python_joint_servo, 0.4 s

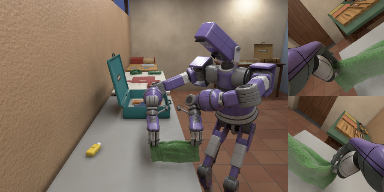R joints 90 41 -69 86 72 -49 -3, 615 -111 146, 8 7 -99, 73 68 11, 2, tips 18 44 122, 24 61 126, 5 61 125, -12 54 122. L joints 115 13 -108 107 55 -106 138, 481 32 146, 8 7 -99, -73 -68 -11, 0, tips 17 -45 121, 23 -61 126, 4 -59 125, -12 -54 122. Torso joints 427. Base. Camera 1333 544 683, -67 -69 -28, -71 70 -2
right.servo_j([1.576, 0.711, -1.199, 1.495, 1.263, -0.854, -0.047])
right.gripper.move(0.002)
right.move_thumb(0.018, 0.044, 0.122)
right.move_index(0.024, 0.061, 0.126)
right.move_middle(0.005, 0.061, 0.125)
right.move_ring(-0.012, 0.054, 0.122)
left.servo_j([2.010, 0.221, -1.879, 1.864, 0.964, -1.853, 2.415])
left.gripper.move(0.000)
left.move_thumb(0.017, -0.045, 0.121)
left.move_index(0.023, -0.061, 0.126)
left.move_middle(0.004, -0.059, 0.125)
left.move_ring(-0.012, -0.054, 0.122)
torso.move(0.427)
base.move(0.000, 0.000, 0.000)

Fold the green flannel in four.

right.servo_j([1.568, 0.733, -1.202, 1.550, 1.249, -0.860, -0.022])
right.gripper.move(0.000)
right.move_thumb(0.019, 0.070, 0.109)
right.move_index(0.020, 0.040, 0.117)
right.move_middle(0.005, 0.050, 0.120)
right.move_ring(-0.012, 0.055, 0.122)
left.servo_j([2.003, 0.222, -1.872, 1.900, 0.983, -1.887, 2.454])
left.move_thumb(0.019, -0.069, 0.109)
left.move_index(0.020, -0.039, 0.117)
left.move_middle(0.005, -0.050, 0.121)
